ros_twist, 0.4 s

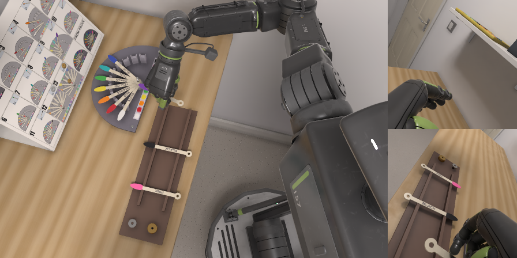R 303 -418 89, -1 0 -100, 60 80 0, 0, tips 18 35 106, 19 56 108, 6 43 65, -10 41 57, -21 40 52. L 491 130 412, 70 -62 -35, -65 -76 3, 96, tips 15 12 123, 21 -106 124, 4 -106 125, -13 -107 122, -28 -104 102. Base. Camera 309 59 1035, -6 -37 -93, -98 18 -1

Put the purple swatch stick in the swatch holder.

right_twist: {linear: {x: 0.159, y: -0.217, z: -0.004}, angular: {x: -0.02, y: 0.00, z: -0.95}}
right_gripper: {position: 0.000}
right_thumb: {thumb_x: 0.000, thumb_y: 0.000, thumb_z: 0.000}
right_index: {index_x: 0.000, index_y: 0.000, index_z: 0.000}
right_middle: {middle_x: 0.000, middle_y: 0.003, middle_z: -0.004}
right_ring: {ring_x: -0.002, ring_y: 0.002, ring_z: -0.001}
right_little: {little_x: -0.001, little_y: 0.003, little_z: -0.004}
left_twist: {linear: {x: 0.001, y: -0.001, z: 0.000}, angular: {x: 0.00, y: 0.00, z: 0.00}}
left_gripper: {position: 0.096}
left_thumb: {thumb_x: 0.000, thumb_y: 0.000, thumb_z: 0.000}
left_index: {index_x: 0.000, index_y: 0.000, index_z: 0.000}
left_middle: {middle_x: 0.000, middle_y: 0.000, middle_z: 0.000}
left_ring: {ring_x: 0.000, ring_y: 0.000, ring_z: 0.000}
left_little: {little_x: 0.000, little_y: 0.000, little_z: 0.000}
cmd_vel: {linear: {x: 0.000, y: 0.000}, angular: {z: 0.000}}
